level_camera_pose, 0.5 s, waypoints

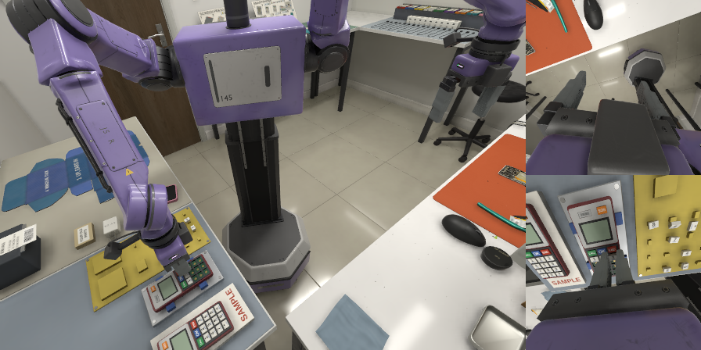R -224 514 272, 0 100 0, -57 0 82, 14. L 425 302 507, 0 100 0, -99 0 -11, 94. Base. Camera 559, -5 67 74, 100 7 0
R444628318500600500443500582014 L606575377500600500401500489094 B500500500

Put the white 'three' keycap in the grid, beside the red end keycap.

R444630318500600500443500582010
